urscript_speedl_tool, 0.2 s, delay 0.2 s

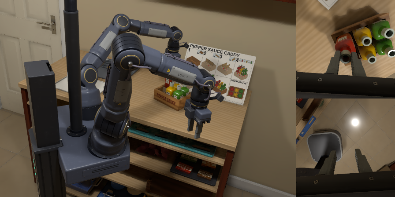R 229 721 1000, 0 100 0, 42 0 -91, 40. L 190 787 1688, 1 100 1, 37 1 -93, 22. Base. Camera 962, 4 50 86, 100 -7 0

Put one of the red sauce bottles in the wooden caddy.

speedl(in_tool([0.000, 0.000, 0.000, 0.00, 0.00, 0.00]), a=5) # right
rq_move(162) # right
speedl(in_tool([0.001, 0.000, 0.077, 0.00, 0.00, 0.00]), a=5) # left
rq_move(254) # left
set_base([0.000, 0.000, 0.00])
